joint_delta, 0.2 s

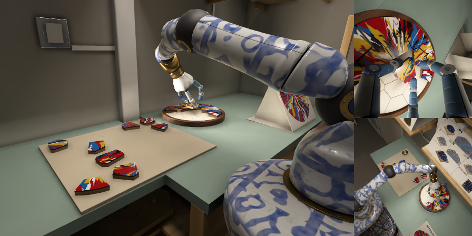R joints -10 67 -52 55 11 70 147, 618 -259 69, -19 -56 -81, -95 -12 30, 45, tips 0 -33 147, 21 12 144, -29 18 146. Torso joints 522. Base. Camera 29 421 294, 68 -66 -32, -69 -72 1

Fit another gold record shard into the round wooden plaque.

R531518499464507518517485t500506498i500500500m505492498 B500500500
